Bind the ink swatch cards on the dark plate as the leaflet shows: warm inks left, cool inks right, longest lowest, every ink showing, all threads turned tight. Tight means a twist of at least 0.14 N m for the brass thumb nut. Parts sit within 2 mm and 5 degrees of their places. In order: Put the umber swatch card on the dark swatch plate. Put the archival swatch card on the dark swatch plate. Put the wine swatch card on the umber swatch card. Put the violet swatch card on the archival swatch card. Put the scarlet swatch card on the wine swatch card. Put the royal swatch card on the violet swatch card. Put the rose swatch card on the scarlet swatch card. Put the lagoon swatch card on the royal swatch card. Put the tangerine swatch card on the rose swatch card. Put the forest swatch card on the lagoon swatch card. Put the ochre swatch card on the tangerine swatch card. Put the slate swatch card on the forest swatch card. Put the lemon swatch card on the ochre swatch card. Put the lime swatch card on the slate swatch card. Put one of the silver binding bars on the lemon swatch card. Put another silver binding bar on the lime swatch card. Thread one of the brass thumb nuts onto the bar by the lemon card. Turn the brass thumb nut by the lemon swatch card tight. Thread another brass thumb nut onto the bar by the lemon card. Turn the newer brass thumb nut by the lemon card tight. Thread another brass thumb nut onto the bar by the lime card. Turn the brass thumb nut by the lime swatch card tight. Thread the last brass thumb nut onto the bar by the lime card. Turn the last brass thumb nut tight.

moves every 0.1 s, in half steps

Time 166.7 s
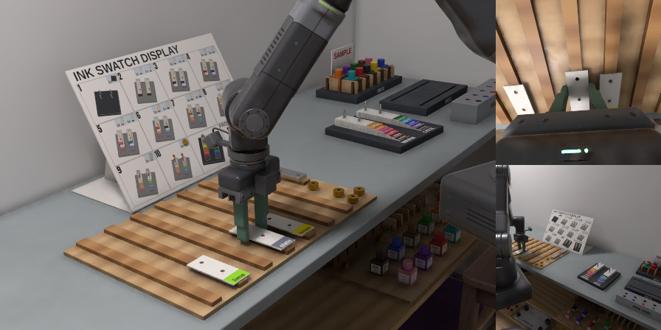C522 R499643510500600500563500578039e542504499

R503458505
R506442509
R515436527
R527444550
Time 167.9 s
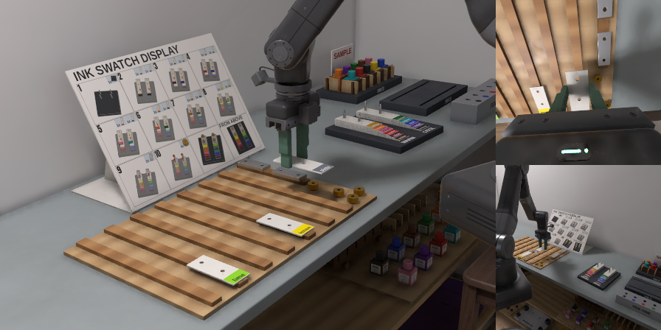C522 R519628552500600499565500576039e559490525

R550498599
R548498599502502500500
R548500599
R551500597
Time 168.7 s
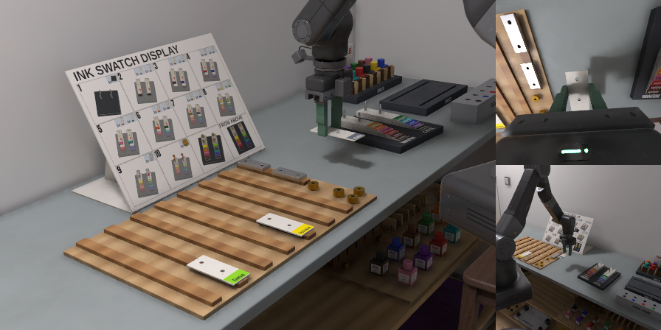C522 R542628597500600499567501574039e568492552

R548498599
R551498597
R551498595502502500500
R551498595
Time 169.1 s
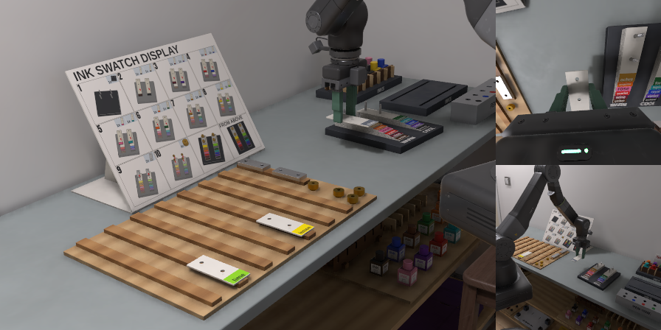C522 R553628618500600499567501574039e574496564

R549498597502502500500
R549500597
R549500597500502498500
R549498597500502498500
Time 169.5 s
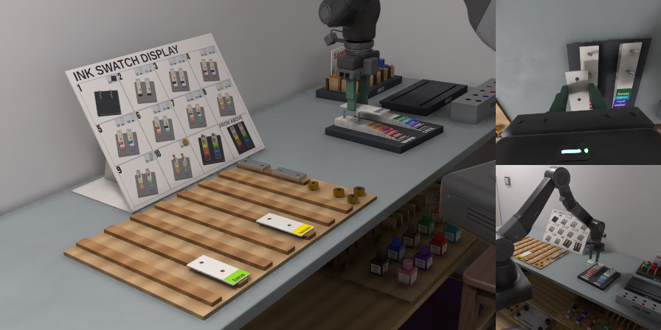C522 R563628640500600499568500573039e580502576

R549498597
R547500595502502500500
R543504586
R537508572
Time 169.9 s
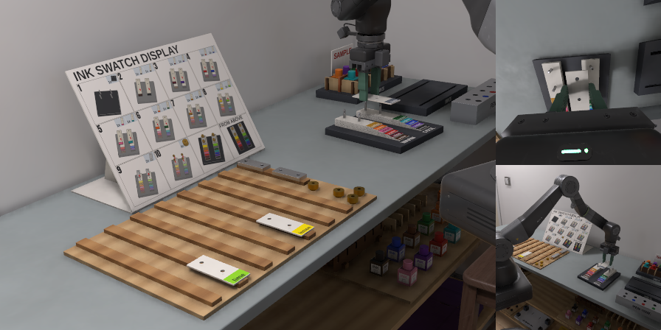C522 R573629659500600500569500572039e586510588

R526514548500502500500
R513518527
R506516509
R502510500
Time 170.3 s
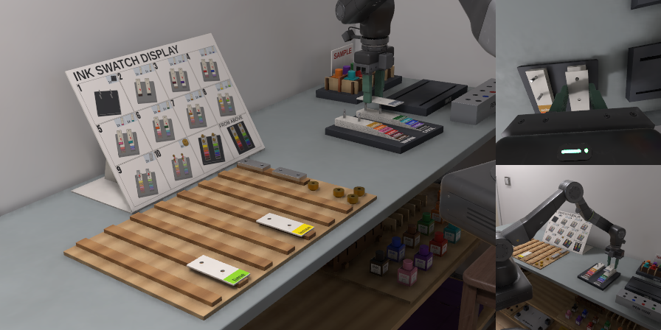C522 R576633665500600499570500572039e588516593

R500502498502500500500
hold
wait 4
R499498496
R499496496
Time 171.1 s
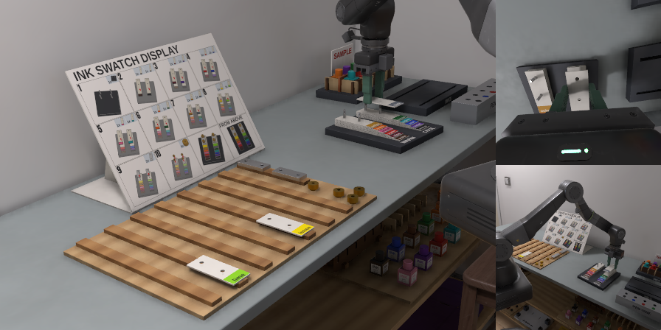C522 R576633665500600500570500572039e587516593

hold
hold
hold
R500502498
R500506498
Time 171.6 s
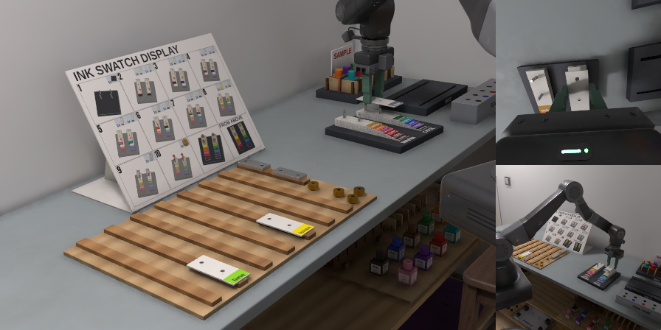C522 R576633664500600500570500572039e587516593

R500510498
R500514498
R498514498
R498514500
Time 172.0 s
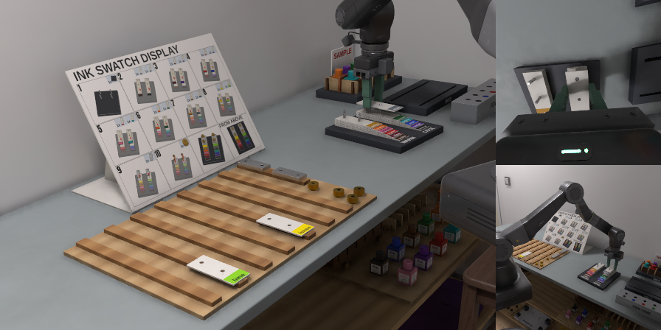C522 R576636664500600500570500572039e587518594

R500508498
R502504498
R504502499
hold
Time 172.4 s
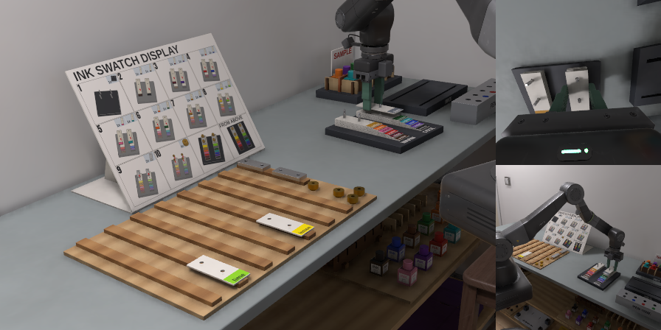C522 R576637665500600500570500572039e587519594

R502502498
R502502498
hold
hold
